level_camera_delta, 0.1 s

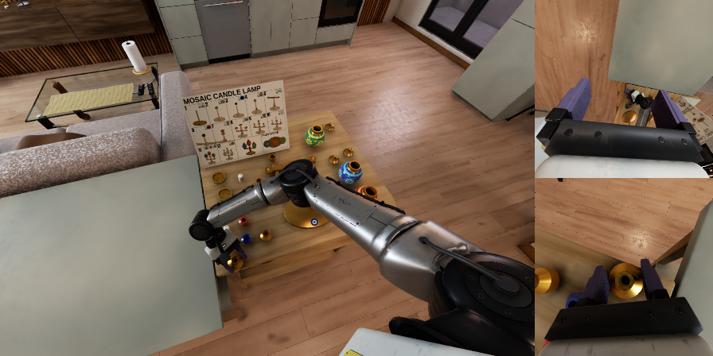R -106 725 132, 52 71 -48, -68 0 -73, 50. L -405 304 -81, 0 100 0, -35 0 94, 94. Base. Camera 748, 0 84 54, 100 0 0

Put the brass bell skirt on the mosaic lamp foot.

R500500500500500500490 B500500500
